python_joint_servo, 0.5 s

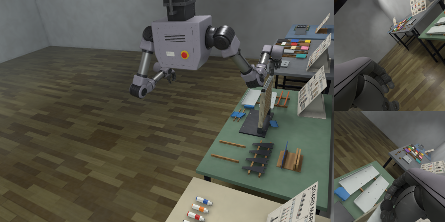R joints 21 24 91 32 -76 -12, 578 -400 340, -1 0 -100, 97 23 -1, 18, tips 14 30 124, 22 63 124, 5 62 124, -11 40 63, -27 38 58. L joints -32 10 132 1 -49 1, 349 306 295, 25 10 -96, -96 12 -24, 25, tips 15 -27 124, 22 -67 125, 5 -66 125, -11 -40 66, -27 -38 59. Torso joints 642. Base. Camera -1292 -675 1095, 73 47 -49, 49 -87 -10
right.servo_j([0.372, 0.427, 1.590, 0.564, -1.335, -0.212])
right.gripper.move(0.018)
right.move_thumb(0.014, 0.030, 0.124)
right.move_index(0.022, 0.063, 0.124)
right.move_middle(0.005, 0.062, 0.124)
right.move_ring(-0.011, 0.040, 0.063)
right.move_little(-0.027, 0.038, 0.058)
left.servo_j([-0.555, 0.174, 2.302, 0.011, -0.847, 0.010])
left.gripper.move(0.025)
left.move_thumb(0.015, -0.027, 0.124)
left.move_index(0.022, -0.067, 0.125)
left.move_middle(0.005, -0.066, 0.125)
left.move_ring(-0.011, -0.040, 0.066)
left.move_little(-0.027, -0.038, 0.059)
torso.move(0.642)
base.move(0.000, 0.000, 0.000)

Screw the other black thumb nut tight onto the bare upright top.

right.servo_j([0.411, 0.155, 1.514, -0.270, -1.439, 0.695])
right.gripper.move(0.002)
right.move_thumb(0.017, 0.047, 0.120)
right.move_index(0.021, 0.055, 0.123)
right.move_middle(0.005, 0.055, 0.122)
right.move_ring(-0.011, 0.041, 0.058)
right.move_little(-0.027, 0.038, 0.054)
